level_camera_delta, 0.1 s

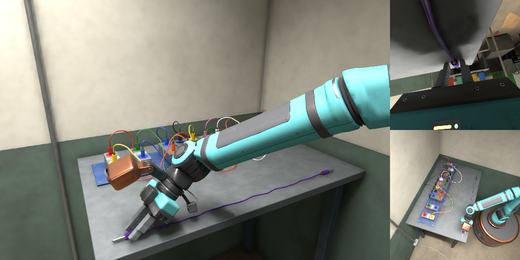R -151 436 515, -65 68 -34, 46 0 -89, 24. Base. Camera 452, 0 32 95, 100 0 0

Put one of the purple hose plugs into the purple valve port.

R500500500500500500476 B500500500
